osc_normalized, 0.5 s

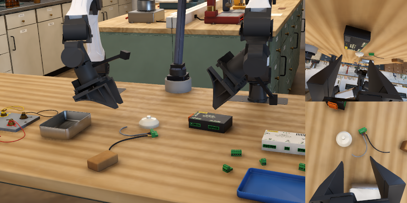R 417 -67 83, 4 44 -90, 96 22 15, 75. L 357 226 85, -9 -73 -68, 99 -13 0, 75. Camera 1512 430 479, -89 -32 -32, -32 95 -4

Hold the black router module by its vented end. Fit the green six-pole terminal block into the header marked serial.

[0.207, 0.581, -0.136, -0.044, 0.188, 0.310, -1.00, 0.001, 0.019, -0.014, -0.018, -0.009, -0.035, -0.99]
